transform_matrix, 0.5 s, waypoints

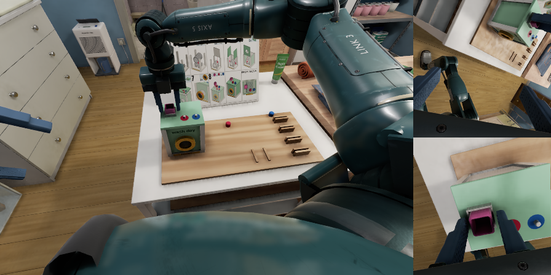R 519 -143 184, 0 0 -100, -34 -94 0, 40. L 410 145 276, -3 -67 -74, 1 -74 67, 110. Base. Head -29 49. Camera 98 -38 524, 58 -32 -75, -48 -88 0
right matrix: 0.941 -0.339 0.001 0.519 -0.339 -0.941 0.000 -0.143 0.001 -0.001 -1.000 0.184; gripper: 0.040
left matrix: 0.999 0.006 -0.032 0.410 -0.017 -0.742 -0.670 0.145 -0.028 0.671 -0.741 0.276; gripper: 0.110
base: 0.000 0.000 0.000
head: -0.505 0.854

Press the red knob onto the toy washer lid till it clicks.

right matrix: 0.971 -0.241 0.002 0.516 -0.241 -0.971 0.001 -0.182 0.002 -0.002 -1.000 0.215; gripper: 0.041
